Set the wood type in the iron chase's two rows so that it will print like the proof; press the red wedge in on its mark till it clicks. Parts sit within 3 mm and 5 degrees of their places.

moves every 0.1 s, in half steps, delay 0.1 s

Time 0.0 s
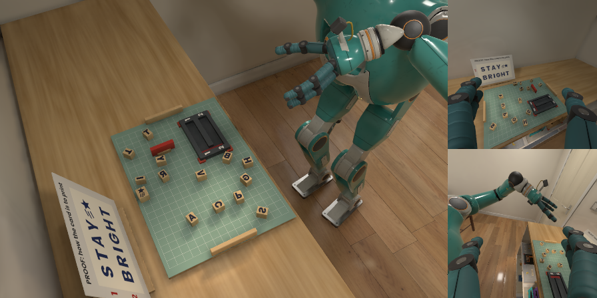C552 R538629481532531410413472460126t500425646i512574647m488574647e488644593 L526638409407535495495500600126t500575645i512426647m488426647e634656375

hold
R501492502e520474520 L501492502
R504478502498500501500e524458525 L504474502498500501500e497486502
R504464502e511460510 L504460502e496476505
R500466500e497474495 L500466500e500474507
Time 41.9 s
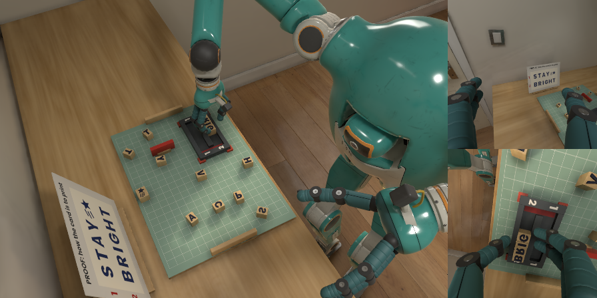C552 R485708440500600503426502433038t500472646i512527647m488527647e492626507 L528631314407535490490500599126t500575645i512426647m488426647e637651288

R567502428500510500500e424630449
R570502421499510498500
R567506423497510499500
R560512435500510500500
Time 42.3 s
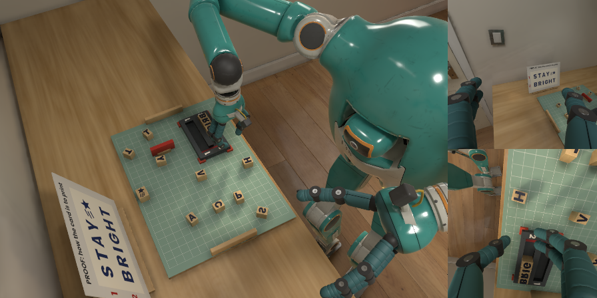C552 R498708425500600502422501438038t500472646i512527647m488527647e480647497 L528631314407535490489500599126t500575645i512426647m488426647e637651288

R543516453500508500500
R526518471
R513512487
hold
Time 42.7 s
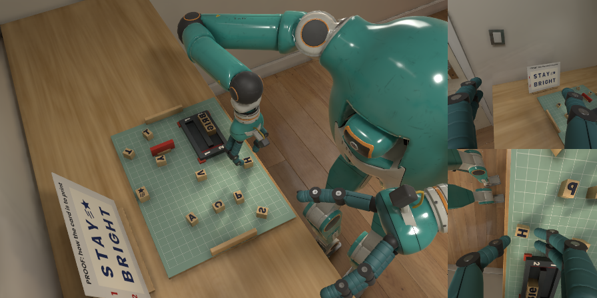C552 R507712414500600501418501442038t500472646i512527647m488527647e473662479 L528631314407535490489500599126t500575645i512426647m488426647e637651288

R500502500
hold
hold
hold
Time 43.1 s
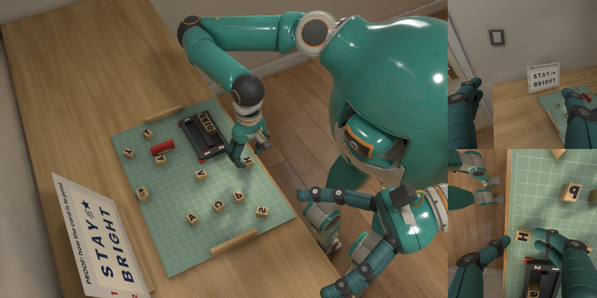C552 R508712414500600501418500442038t500472646i512527647m488527647e473663479 L528631314407535490490500599126t500575645i512426647m488426647e637651288

R500512500t500506500i500495500m500495500
R498524501500498500500
R498528501t500506500i500495500m500495500
R500522500t500505500i500495500m500495500
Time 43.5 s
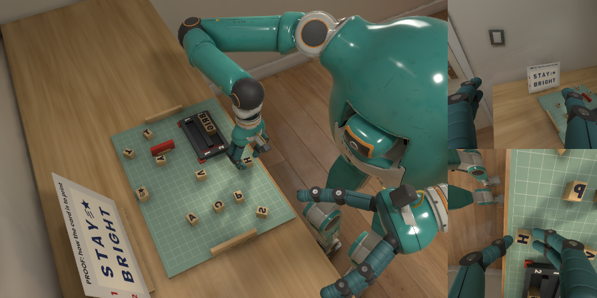C552 R507716414500600501419501441028t500477646i512523647m488523646e474665480 L528631314407535490490500599126t500575645i512426647m488426647e637651288

R500514500498500501500i500495500m500495500
Rt500504498i500497499m500497499
Rt500510497i500493498m500494498
Rt500513495i500491497m500491497
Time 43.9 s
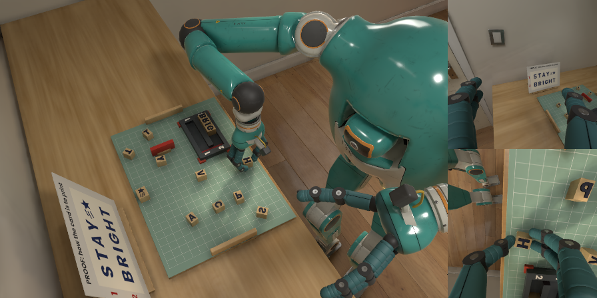C552 R507718414499600501419500441020t500482645i512517646m488520646e474666480 L528631314407535490490500599126t500575645i512426647m488426647e637651288

R500490500t500512496m500489497
R499476503t500508497i500496499
R489462512501498497500t500506498i500499500m500490497
R473456527504494495500t500504499i500502501m500492498
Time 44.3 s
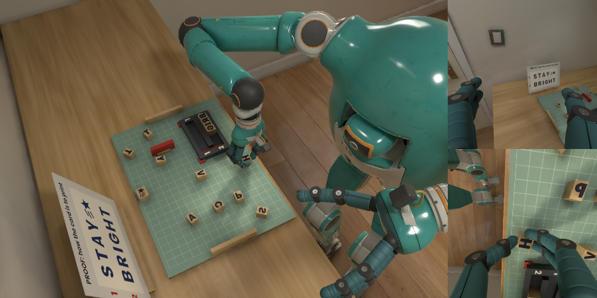C552 R506713415500600501419501441015t500484644i512511644m488521647e474662482 L528631314407535490490500599126t500575645i512426647m488426647e637651288

R446462549508492490500t500502500i500504501m500493498
R428472569510488486500t500501500m500494499
R419484574510486486500t500501500i500504501m500495499
R427496567510488486500t500501500m500496499
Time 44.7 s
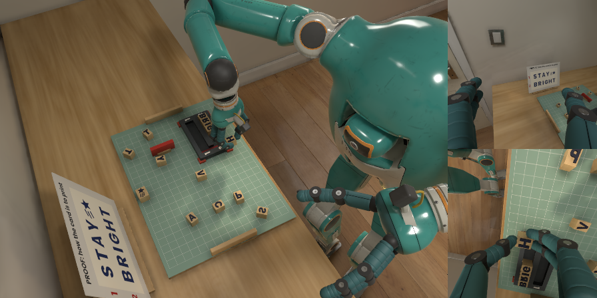C552 R493707429509599508425512435018t500483645i512515645m488521647e481646499 L528631314407535490490500599126t500575645i512426647m488426647e637651288

R445508550508492490500t500500499
R467518531504494495500i500502501m500497499
R485524514t500501500
R495522503t500503500i500499500m500495499
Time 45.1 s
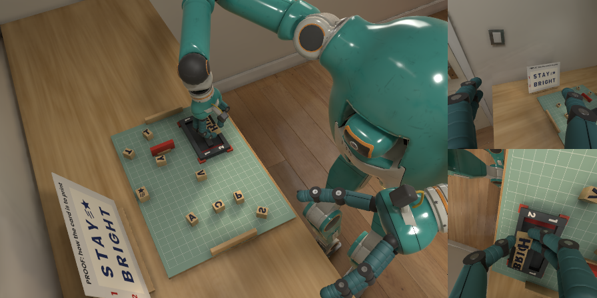C552 R485710436514598512429518432020t500481645i512517646m488520647e485641503 L528631314407535490490500599126t500575645i512426647m488426647e637651288

R500514500t500506499i500496499m500493498
Rt500507498
Rt500505498i500498499m500494498
Rt500503499m500495499
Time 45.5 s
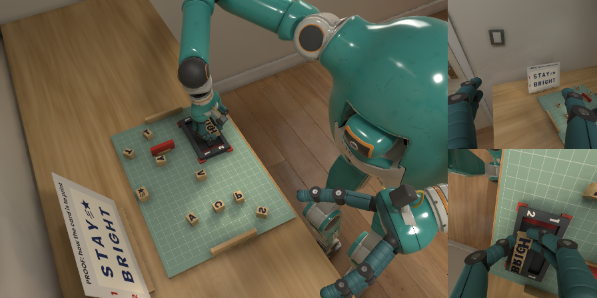C552 R485712437514598512429518432017t500483645i512514645m488520647e484642503 L528631314407535490490500599126t500575645i512426647m488426647e637651288

Rt500502500i500502501m500496499
Rt500501500
Ri500502501m500496499
Rm500497499
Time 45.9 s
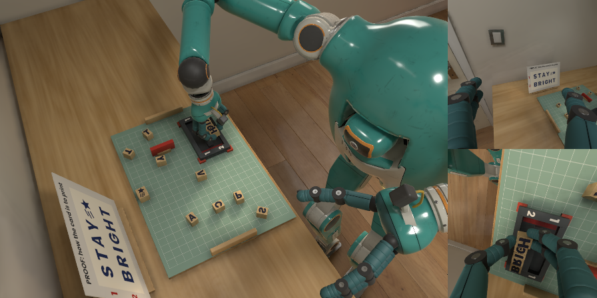C552 R485712436514598512429518432019t500482646i512516646m488520647e484642503 L528631314407535490490500599126t500575645i512426647m488426647e637651288

Ri500501500
R499506503t500501499
R499512506i500501500
R499512506
R498506501
R497504499
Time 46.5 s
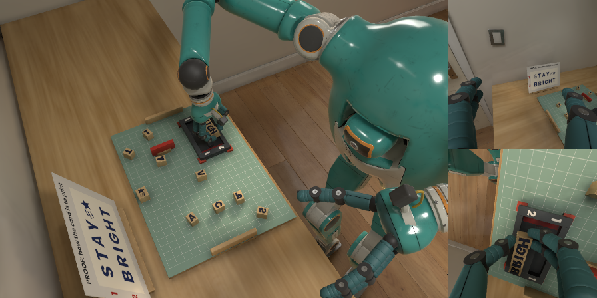C552 R485714437514598512429518432020t500481646i512517646m488520647e485642503 L528631314407535490490500599126t500575645i512426647m488426647e637651288

R496502498498500504500t500503499m500496499
R500502500495500510500i500499500
R504502502492500517500
R503504505490500518500
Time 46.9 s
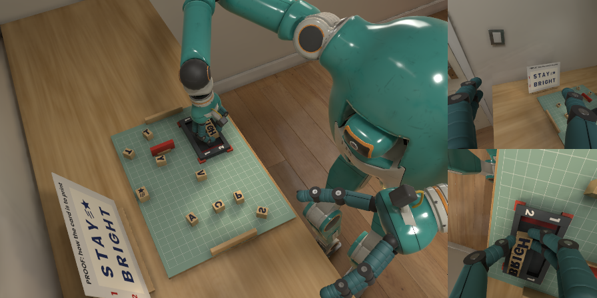C552 R484714437508599509428513432020t500481645i512517646m488520647e486639505 L528631314407535490490500599126t500575645i512426647m488426647e637651288

R503506505493500514500
R502506506495500510500m500497499
R501504504t500502500i500501500
R499504503498500501500
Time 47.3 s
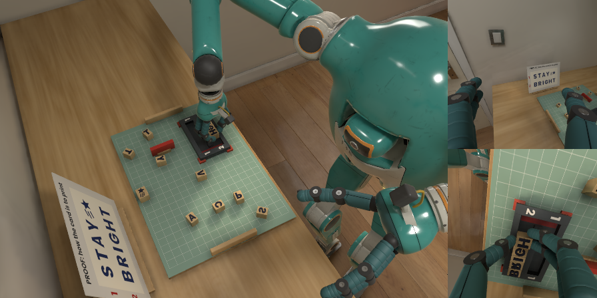C552 R484716438498600505427502432019t500481645i512516646m488520647e489633507 L528631314407535490490500599126t500575645i512426647m488426647e637651288

hold
Rm500498500
hold
hold
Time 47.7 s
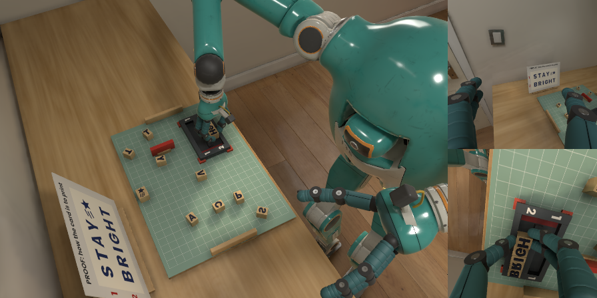C552 R485716438499600504427502432020t500482646i512517646m488520647e489633507 L528631314407535490490500599126t500575645i512426647m488426647e637651288

R500504500t500501500m500499500
Rt500500499m500500499
Rt500498500i500502500m500502500
R500500500t500497500i500503500m500503500
R500490500t500495500i500505500m500504500
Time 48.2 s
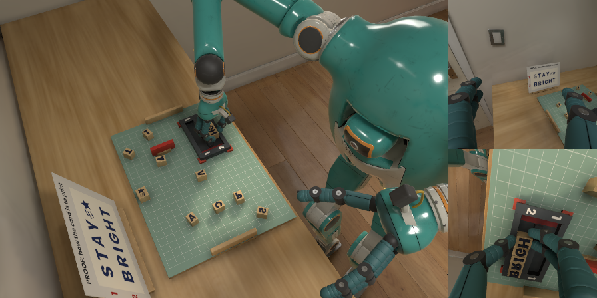C552 R485716438499600504427502432022t500480645i512518646m488522647e489633507 L528631314407535490490500599126t500575645i512426647m488426647e637651288

R500480500t500491500i500508500m500508500
R500472500i500507500m500505500
R498470501500502500500i500505500
R487474502500510500500
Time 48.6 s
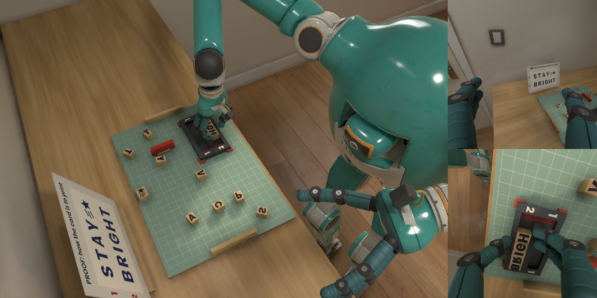C552 R484710438498600504427501432038t500472645i512526646m488528647e491628507 L528631314407535490490500599126t500575645i512426647m488426647e637651288

R469482501500522500500
R442492502498542501500i500501500
R417498501498558501500
R400500503498570501500
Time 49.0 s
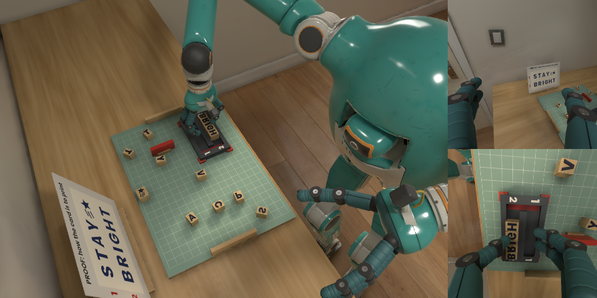C552 R473708439499600504410501456039t500472645i512527646m488528647e490629507 L528631314407535490490500599126t500575645i512426647m488426647e637651288

R393498505497576502500
R392498506497578502500
R393500505498576501500
R405508504498568501500
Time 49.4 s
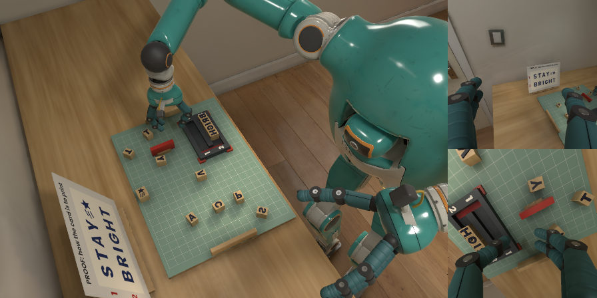C552 R449708440500600503401500512039t500472645i512527646m488528647e485640504 L528631314407535490490500599126t500575645i512426647m488426647e637651288

R417512504498560501500
R443516504499542503500
R465518501499526503500
R484512501
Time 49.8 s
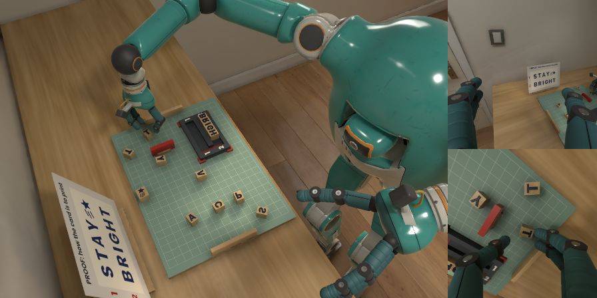C552 R436711441501600502411500545039t500472645i512527646m488528647e481648499 L528631314407535490490500599126t500575645i512426647m488426647e637651288

hold
hold
hold
hold
R500514500500502500500t500505500i500495500m500495500
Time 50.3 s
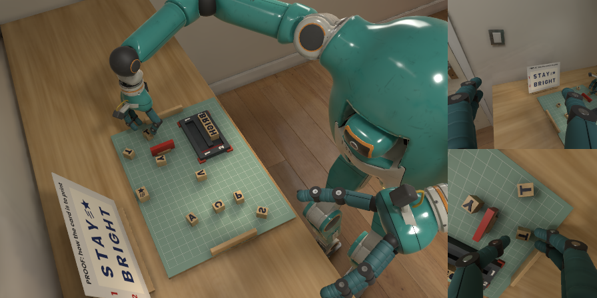C552 R435712441500600502411499545039t500472645i512527646m488528647e481649499 L528631314407535490490500599126t500575645i512426647m488426647e637651288

R498528501500504500500
R498530501t500505500m500495500e500504500
R500524500500502500500t500505500i500495500m500495500
R500514500t500505500i500495500m500495500
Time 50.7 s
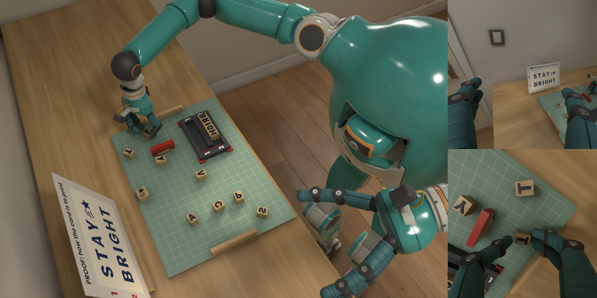C552 R435717441500600502412499547029t500477645i512523646m488523647e481650499 L528631314407535490490500599126t500575645i512426647m488426647e637651288

Rt500501500i500499500m500499500
R500502500t500505499i500497499m500496499
R500500500t500510496i500493497m500492497
R500490500t500516494i500488496m500487496
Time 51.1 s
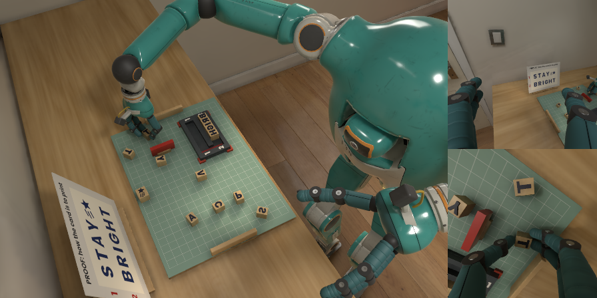C552 R435718441500600502412499547021t500481645i512519646m488520647e481650499 L528631314407535490490500599126t500575645i512426647m488426647e637651288

R503476498500498500500
R515462497502490499500t500511496m500486496
R533456495502478496500t500509497i500499501m500487496
R562462488503458493500t500506498i500502501m500489496
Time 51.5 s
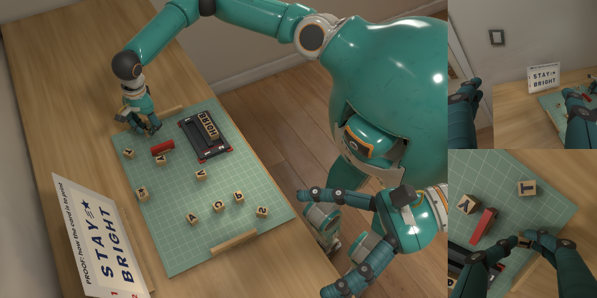C552 R437712441500600502410499543014t500485644i512510643m488521647e482647500 L528631314407535490490500599126t500575645i512426647m488426647e637651288

R586472485505440492500t500504499i500504502m500491497
R602486481505428490500t500502500i500505502m500492498
R611496480503424486500t500501500m500494498
R611502480502422484500t500499500i500503501
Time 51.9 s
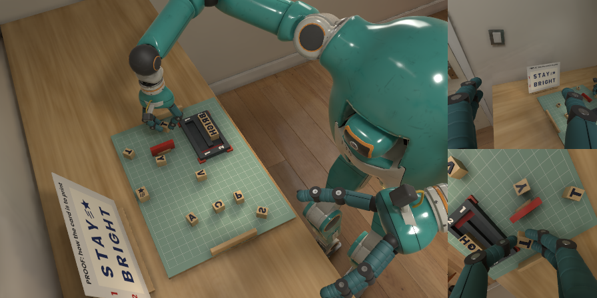C552 R457707437505600506400505498017t500483645i512514645m488520647e484642502 L528631314407535490490500599126t500575645i512426647m488426647e637651288

R612502482501422483500i500503501m500495499
R601502482499430484500m500496499
R588502485497440485500t500502499i500501500m500496499
R562508488498458489500t500504499i500499500
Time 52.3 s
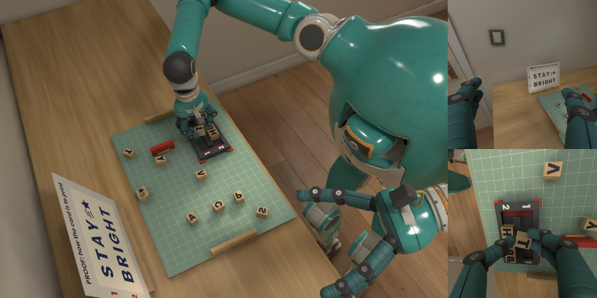C552 R480707433512599511418516445020t500481645i512517646m488519647e482645501 L528631314407535490490500599126t500575645i512426647m488426647e637651288

R536514493498476494500t500505499i500499499m500495499
R515520497499490496500t500506498i500498499m500494498
R504522499t500504498
R500516500t500503499m500494498
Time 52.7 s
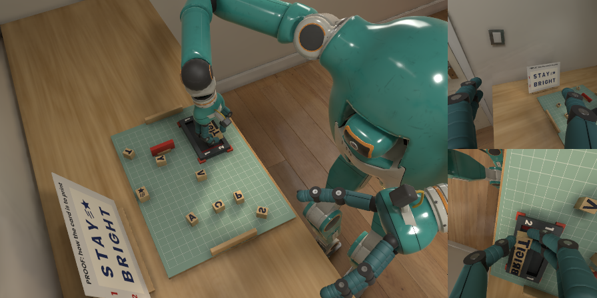C552 R487711432514598512428518433018t500482645i512515645m488519647e481648500 L528631314407535490490500599126t500575645i512426647m488426647e637651288

hold
Rt500505499i500499500m500493498
hold
hold
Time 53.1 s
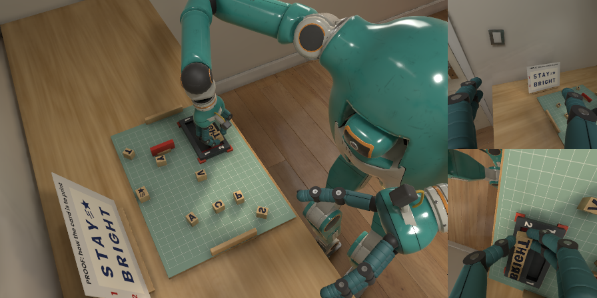C552 R487712432514598512428519433018t500482645i512515645m488519647e481649500 L528631314407535490490500599126t500575645i512426647m488426647e637651288

R497504502498498501500t500503499i500501500m500494499
R496510505497496502500m500495499
R498510504t500501500i500502501m500496499
R498506501i500502501
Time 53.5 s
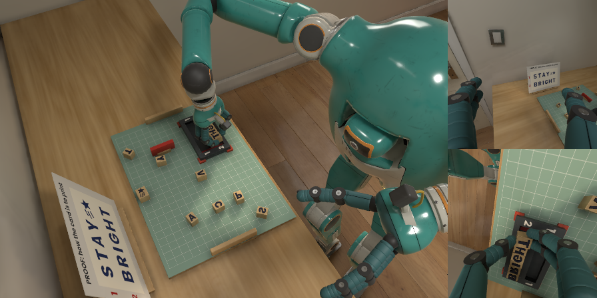C552 R486713433513599511429517431019t500482645i512515646m488520647e482648501 L528631314407535490490500599126t500575645i512426647m488426647e637651288

R496504498t500501500
R496502498498500504500i500502500m500497499
R500502500495498510500
R502502503492498517500
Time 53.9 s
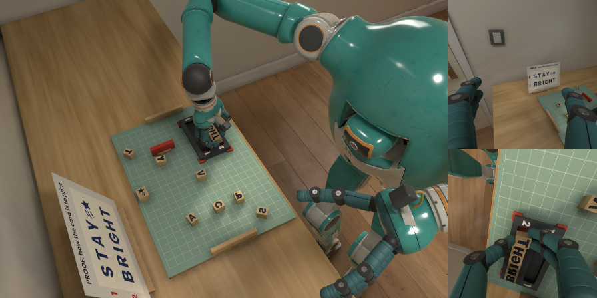C552 R486714432510599509429513431021t500481646i512517646m488519647e483647501 L528631314407535490490500599126t500575645i512426647m488426647e637651288

R503504505490500518500
R503506505493500514500
R503506505495500510500
R501506504i500499500
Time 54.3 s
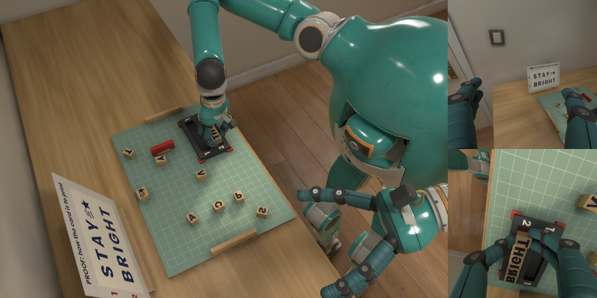C552 R487715433498600504428501430021t500481646i512518646m488519647e485641504 L528631314407535490490500599126t500575645i512426647m488426647e637651288

hold
R500504500498500501500
hold
R500502500500500500500
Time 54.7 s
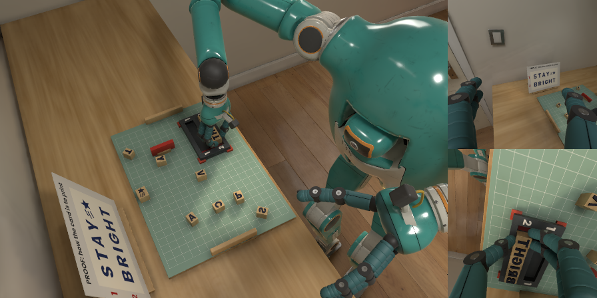C552 R486716434497600503428500430020t500481646i512517646m488519647e486640505 L528631314407535490490500599126t500575645i512426647m488426647e637651288

Ri500501500
hold
Rm500498499
R500504500t500501500i500499500m500499500
Rt500499500i500501500m500501500
R500502500t500497500i500502500m500502500
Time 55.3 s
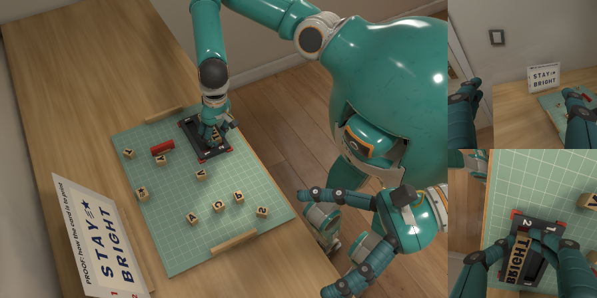C552 R486716434497600503428500430021t500481646i512517646m488520647e486640505 L528631314407535490490500599126t500575645i512426647m488426647e637651288

R500498500t500496500i500504500m500503500
R500490500t500495500i500505500m500505500
R500480500t500492500i500507500m500506500
R500472500t500494500
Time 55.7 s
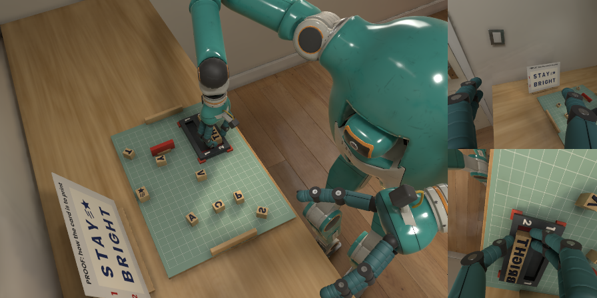C552 R486714434498600503428500430029t500476646i512522646m488524647e486639505 L528631314407535490490500599126t500575645i512426647m488426647e637651288

R502470499i500504501
R507476486500504500500t500499500
R515484471500510500500
R526494445499520498500i500501500e456580447
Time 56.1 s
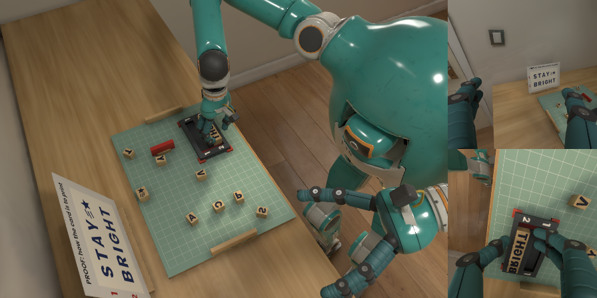C552 R488709432497600503427500432038t500471646i512527647m488527647e484641503 L528631314407535490490500599126t500575645i512426647m488426647e637651288

R538500423499528498500e445598412
R547502407499534498500
R550500401500536500500
R551500398500536500500e468540363
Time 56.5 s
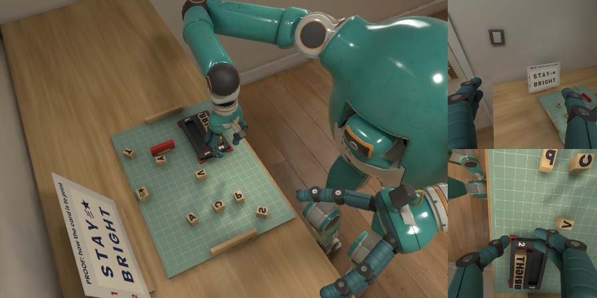C552 R496708414498600502414500449039t500471646i512527647m488527647e473661480 L528631314407535490489500599126t500575645i512426647m488426647e637651288

R553500394499538498500e479504366
R554500396497538499500e491490372
R552500400497536499500e501490380
R545506408496532498500e511502395
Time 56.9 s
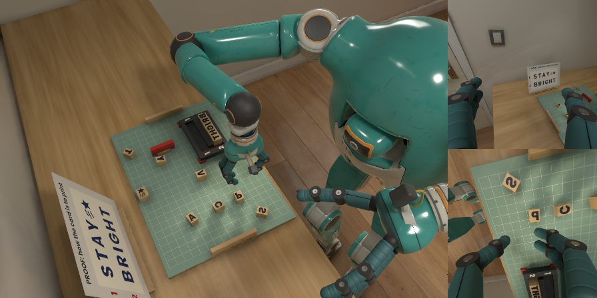C552 R507708391498600502403499475039t500471646i512527647m488527647e471661451 L528631314407535490489500599126t500575645i512426647m488426647e637651288

R539510420496528498500e517512413
R528514444499520498500
R517518467500512500500
R507512488498506501500
